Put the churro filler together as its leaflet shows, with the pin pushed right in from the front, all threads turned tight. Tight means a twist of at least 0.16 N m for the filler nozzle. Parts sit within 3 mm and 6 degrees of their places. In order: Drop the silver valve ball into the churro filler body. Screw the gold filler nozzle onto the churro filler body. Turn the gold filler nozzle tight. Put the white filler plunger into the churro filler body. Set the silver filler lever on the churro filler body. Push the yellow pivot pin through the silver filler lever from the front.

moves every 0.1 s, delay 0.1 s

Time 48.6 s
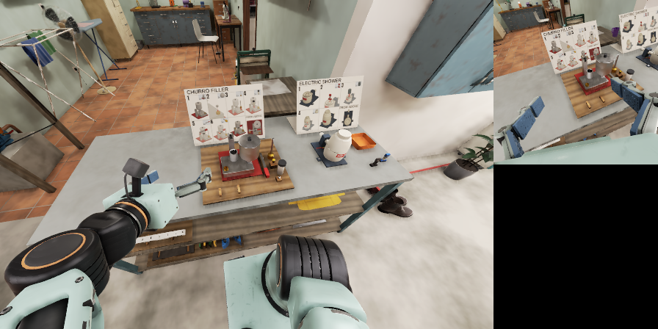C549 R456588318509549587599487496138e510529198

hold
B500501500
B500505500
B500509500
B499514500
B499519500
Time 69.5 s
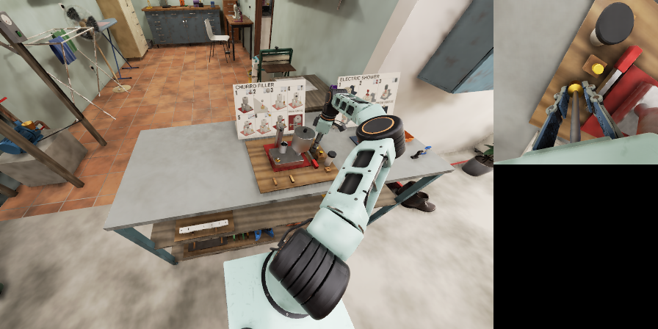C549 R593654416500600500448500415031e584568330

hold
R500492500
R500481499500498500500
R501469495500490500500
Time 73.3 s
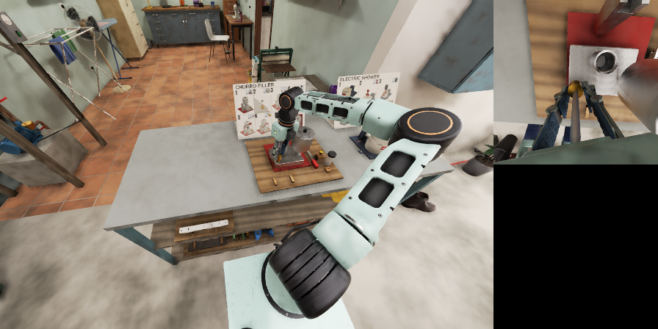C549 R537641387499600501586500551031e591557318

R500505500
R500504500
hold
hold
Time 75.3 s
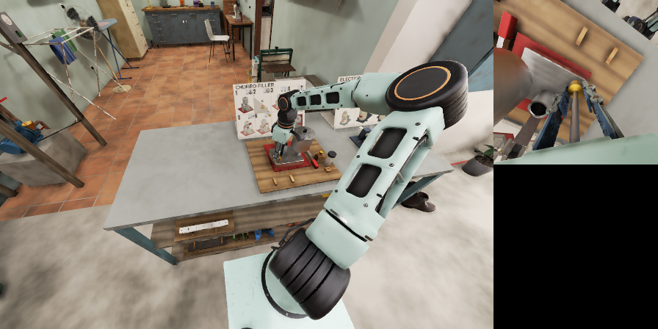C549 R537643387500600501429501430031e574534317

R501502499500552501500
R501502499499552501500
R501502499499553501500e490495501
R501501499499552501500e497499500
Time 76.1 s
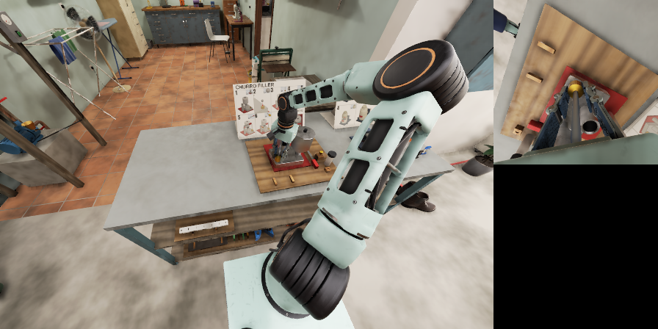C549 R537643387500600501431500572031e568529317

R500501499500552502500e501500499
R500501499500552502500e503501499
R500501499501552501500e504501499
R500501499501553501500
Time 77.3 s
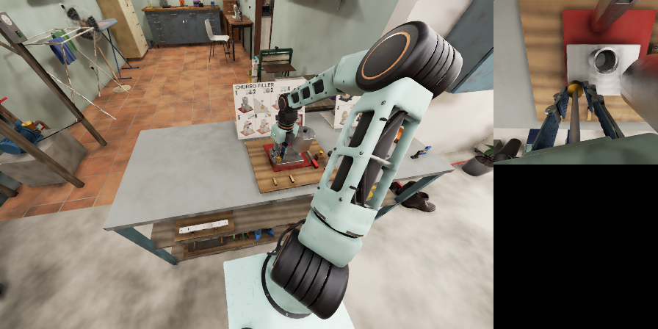C549 R537644386499600501590500543042e557523317

Re496498501
hold
hold
hold
R500500500500478500500e515507499
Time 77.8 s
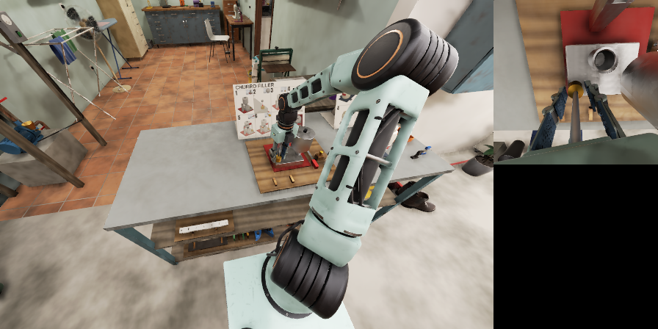C549 R537644387500600501591500542042e556523317

R500500500500456500500
R502500500500449500500
R500500500500448499500e525515500
R500500500500448499500
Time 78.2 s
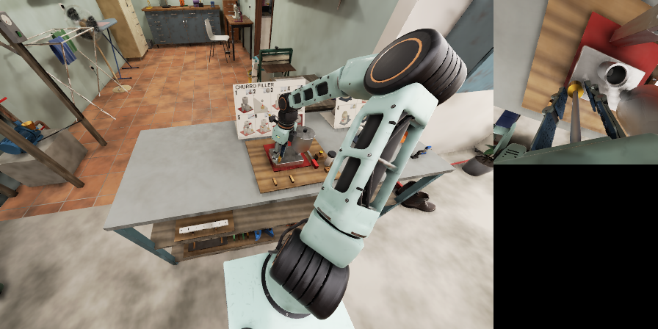C549 R537644387499600501549500587042e566528317

R501500501500448500500e524517500
R500500501500449500500
R500501500500449500500
R499501500500448500500
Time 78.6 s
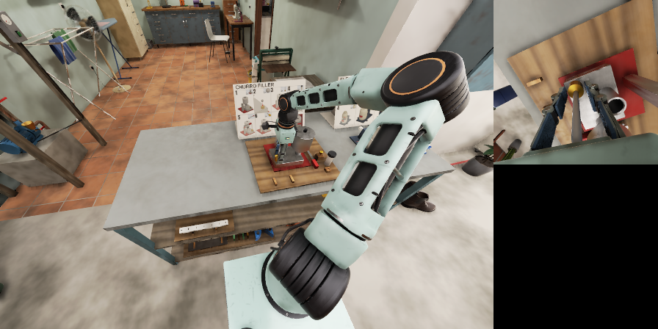C549 R537644387499600501472499596042e575535317

R500501500500448499500
R500500500500448499500
R499500500500449500500
R500500500500448500500e510511501
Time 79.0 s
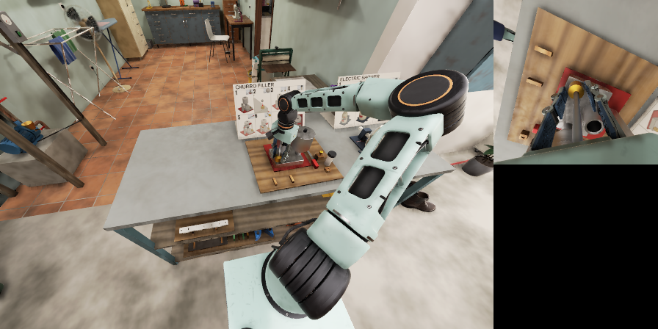C549 R537644387499600501412499548042e582542317

R500501500500448499500
R499501500500448499500
R500501500500449500500
R500500500500448500500
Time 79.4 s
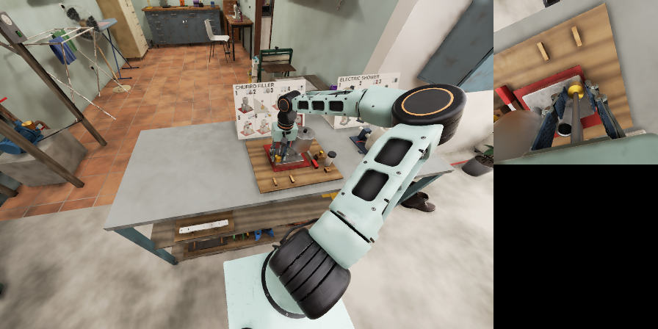C549 R537644387499600501404500471042e586547318

R500500500500448500500
R500500500500448499500
R500500500501448499500
R499500500501449500500
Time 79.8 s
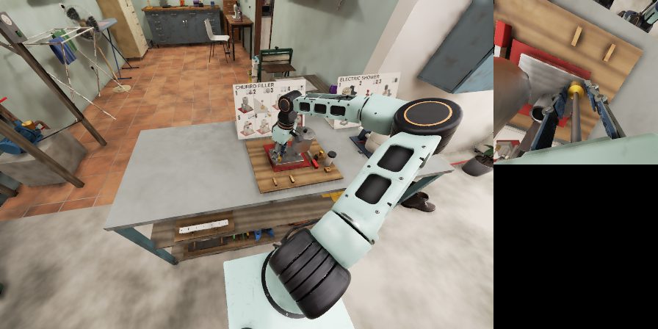C549 R537644387499600501453500412042e589553318

R499501499500448500500e507517502
R500501500500448499500
R501500500500449499500e500502501
R500500499500448499500
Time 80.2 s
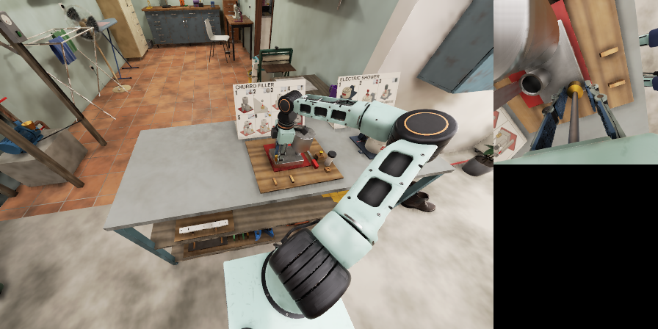C549 R537644387499600501520501402042e591558318

R499500500501449500500e501503500
R500500500500448500500
R501499500500448499500e498494499
R501500500501448499500
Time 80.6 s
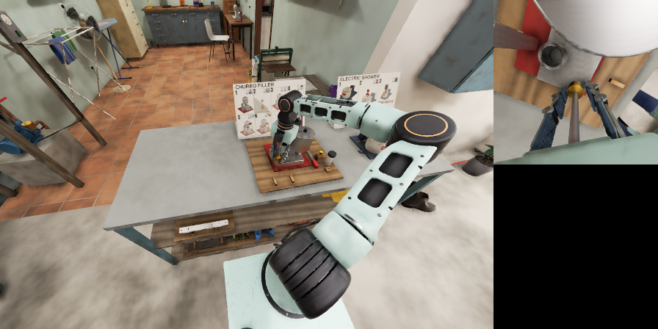C549 R537643387499600500588501453042e591558318

R500500500501448500500
R500501500500453500500
R500500500500460499500
R500500500500469499500
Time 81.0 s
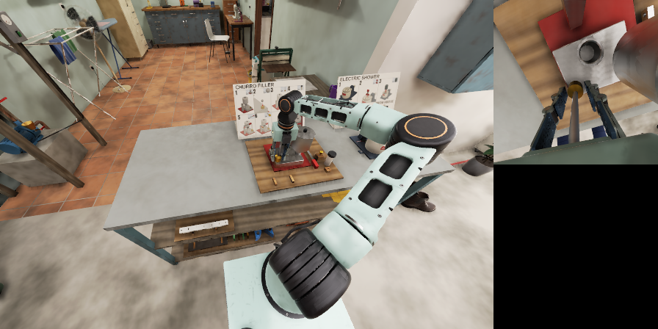C549 R537644387499600501597501525042e593561319

R500500500500478500500
R500500500500488500500
hold
hold
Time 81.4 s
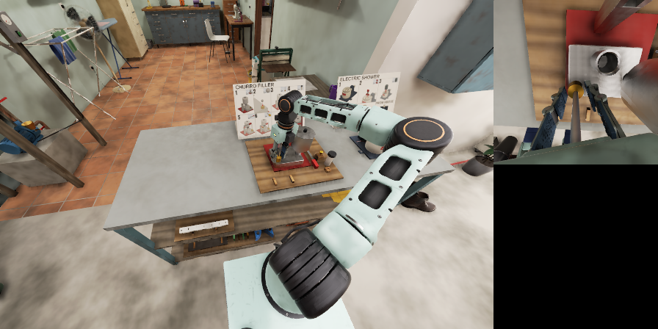C549 R537644387500600501586500551042e593562319

R500500500500501500483
hold
hold
hold
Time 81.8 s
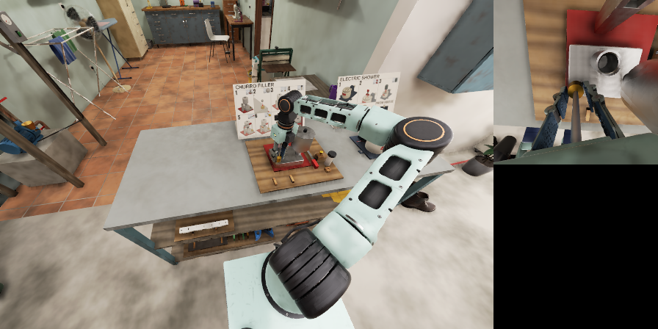C549 R537644387500600501586500551031e593562319

hold
hold
R500500500500500500493
R500500500500500500504
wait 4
R500501500500522501500
R500501500500544501500
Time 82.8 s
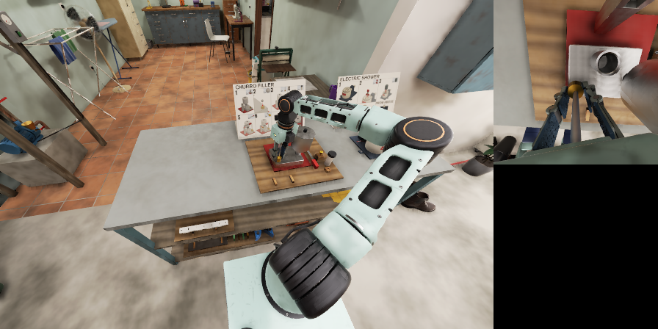C549 R537644387500600501588500547031e593561319

R500501500499551501500
R500500500499551501500
R500500500500552500500
R500500500500552500500
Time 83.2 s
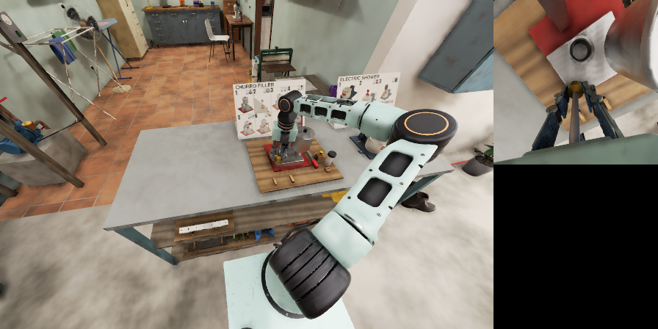C549 R537644387499600501596501472031e590555318

R501500500500552501500
R501500500500552501500e495489498
R501500500500552501500
R501500500500551500500
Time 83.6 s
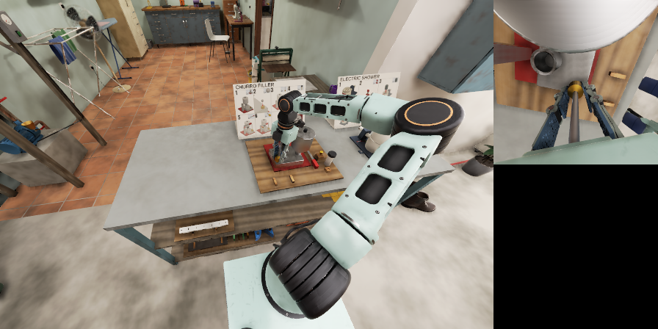C549 R537644387499600501547501412031e587549318

R501500500500552500500
R501500499500553500500
R501500499500552500500
R501500499500551500500
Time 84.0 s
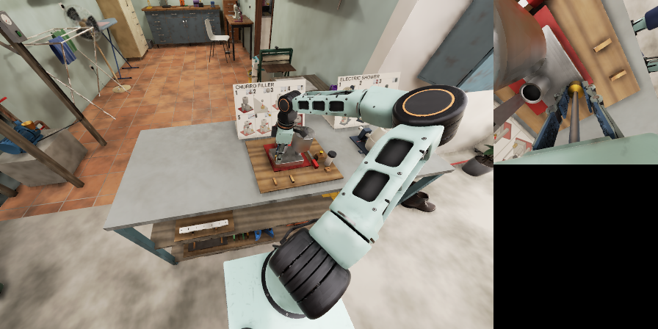C549 R537644387499600501471501404031e582543317

R501500499499552501500
R501500499499552501500
R501500499499552500500
R501500499499552500500
